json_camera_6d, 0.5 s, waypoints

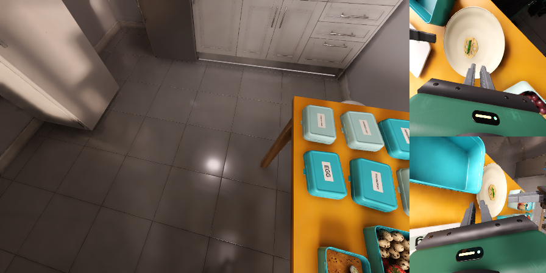R 304 895 189, -16 -26 95, -23 -93 -29, 15. L 296 731 263, 14 74 65, -24 -61 75, 15. Base. Camera 650, -5 -48 -88
{"right": {"position": [0.304, 0.895, 0.189], "rotation": [-0.959, 0.268, -0.089, -0.233, -0.929, -0.288], "gripper": 0.015}, "left": {"position": [0.296, 0.731, 0.263], "rotation": [-0.960, 0.265, -0.091, -0.241, -0.615, 0.751], "gripper": 0.015}, "base": [0.000, 0.000, 0.000]}

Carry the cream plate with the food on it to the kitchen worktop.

{"right": {"position": [0.303, 0.895, 0.189], "rotation": [-0.959, 0.268, -0.089, -0.233, -0.929, -0.289], "gripper": 0.015}, "left": {"position": [0.247, 0.693, 0.290], "rotation": [-0.959, 0.267, -0.093, -0.176, -0.305, 0.936], "gripper": 0.015}, "base": [0.000, 0.000, 0.000]}
